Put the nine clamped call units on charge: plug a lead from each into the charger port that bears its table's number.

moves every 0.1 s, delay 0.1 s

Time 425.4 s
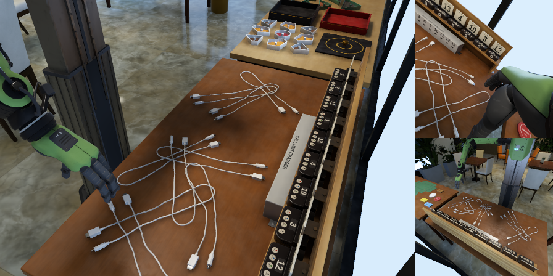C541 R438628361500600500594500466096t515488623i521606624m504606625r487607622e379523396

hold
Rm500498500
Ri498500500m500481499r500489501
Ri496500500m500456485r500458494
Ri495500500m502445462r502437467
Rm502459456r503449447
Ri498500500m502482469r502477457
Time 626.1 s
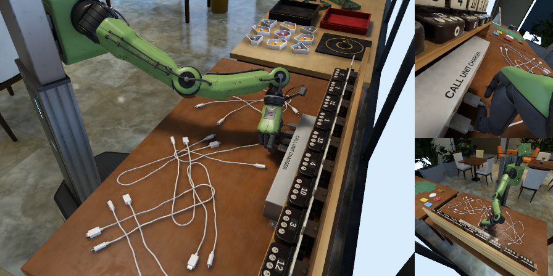C541 R554679441517597485453494412012t517528606i518566608m506544574r490540566e484636473

R501500501
Ri500495500
Ri500495500
R502499500501500500500t500501500
R503499499501499499500t500502500i500497500
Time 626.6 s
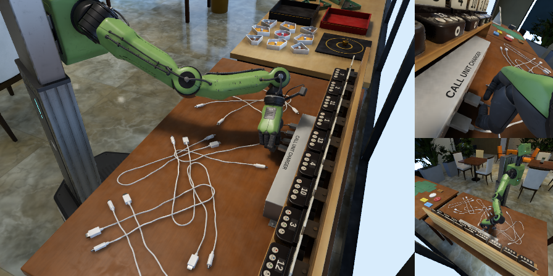C541 R554679441517597485453495412004t517533606i518559608m506544574r490540566e484636473

R503500498t500503500
R502501498t500499500
R504500499501499499500t501502498i501496498m500500499r500500499
R506500498501499498500t501504497i501494497m500500497r500500497
R507500498501499498500t502507497i502492496
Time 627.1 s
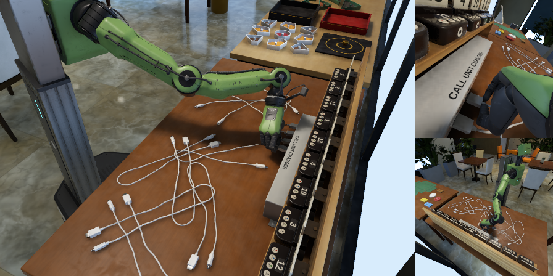C541 R555679441518597487454496411001t516534606i518558608m506544574r490540566e484636473

R508501497501499498500i502491496m500500497r500500497
R506501498m500500497r500500497
Rm500500497
Rt501503499i501494497m500500497r500500497
R505500498500499499500t501501500i501495498m500500497r500500497
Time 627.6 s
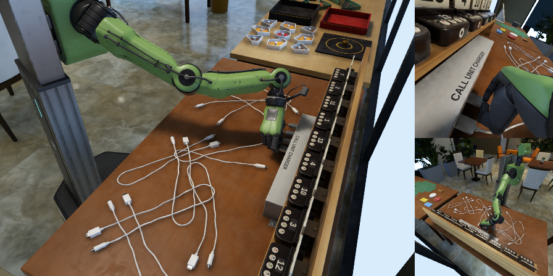C541 R556679441520597488454498411000t517538605i519556608m506544568r490540561e485635473

hold
R503500499500499500500t501499500i500497498m500500501r500500501
R501499500499500501500t501497501i500501499m500500502r500500505
R499497501t501496502i500504500m500500508r500499506
R498493501499501501500t501496502r500500506
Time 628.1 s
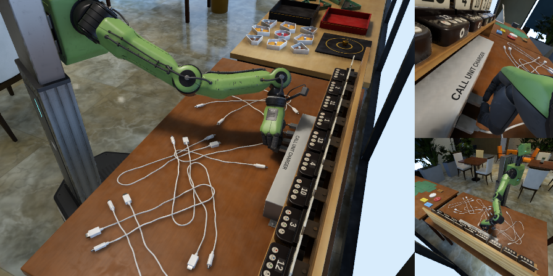C541 R556679441519597487454497411000t517537605i518557608m506544568r490540562e484635473

R496486502499501502500t501496501i500503500
R494481504
R496476509500496504500t500499500
R499475515501491505500t500501500
R503481522502487504500
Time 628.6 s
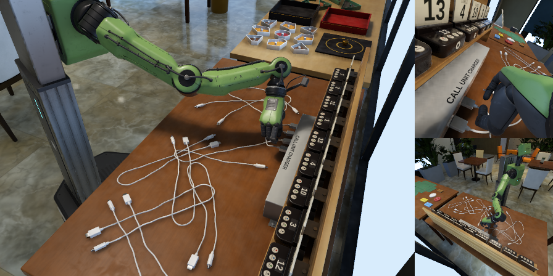C541 R555670444516598487457495410004t518533606i518561608m506544574r490540566e484634472

R507490526502485503500i500499500
R506496519501489501500
hold
R500500501
hold
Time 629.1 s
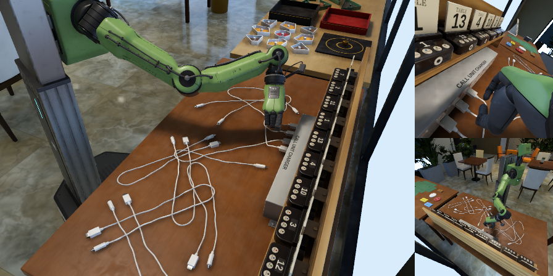C541 R557666452514599491473495404003t518534606i518560608m506544574r490540566e484635472

hold
hold
B496500498
B483500491
B467500482
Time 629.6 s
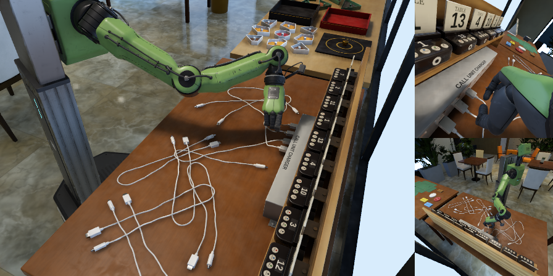C541 R556666451514599491472495404003t518534606i518560608m506544574r490540566e484635472

R497498497501500500500 B457501478
R497497497 B459501479
B470500485
hold
R503502504
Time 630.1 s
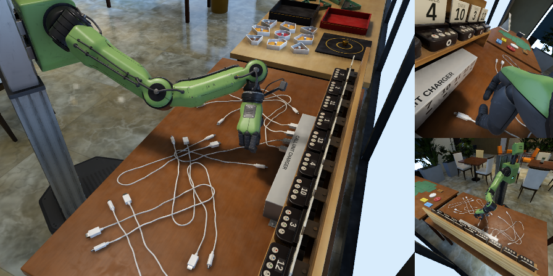C541 R535665426514599491466496406003t518534606i518560608m506544574r490540566e465635453

hold
hold
hold
hold
hold
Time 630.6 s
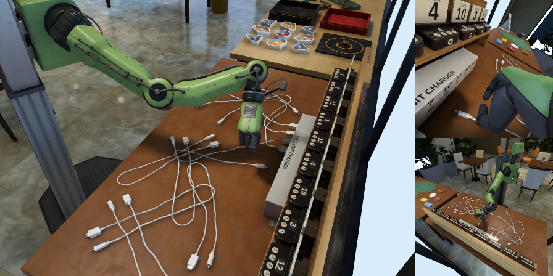C541 R535666427513599491466496406003t518534606i518560608m506544574r490540566e465635453

hold
hold
hold
R500501500
R498509501499499502500
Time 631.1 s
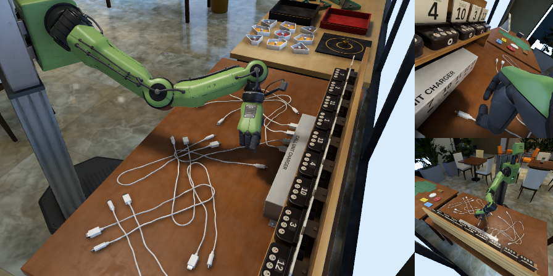C541 R535666427513599491466496406003t518534606i518560608m506544574r490540566e465635453

R496518501498498503500
R496520501
R498516500
R500509500
hold
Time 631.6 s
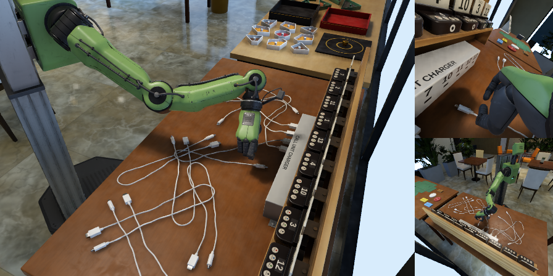C541 R534674427511599489468493406003t518534606i518560608m506544574r490540566e464638454

hold
hold
R507509498502499498500t500495501i499505500
R514519495503499496500
R513524496504499496500t499496500
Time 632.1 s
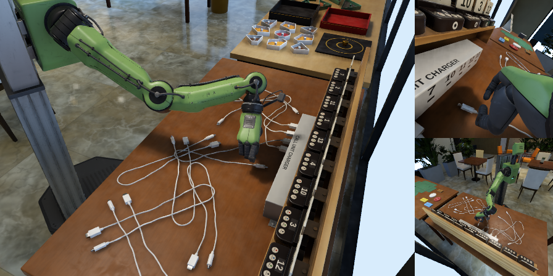C541 R536676427513599491468495405006t518532607i518563608m506544574r490540566e464638454

R508523498503499498500t500498499
R504517499
R501511500
R500505500
R500502500
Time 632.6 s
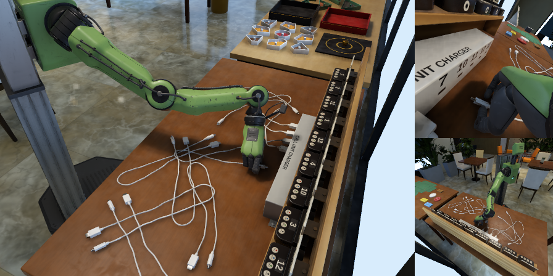C541 R539686426515599495469499405011t518529606i518565608m506544574r490540566e465639458

hold
hold
Rt500505500i501495500
hold
Ri501495500
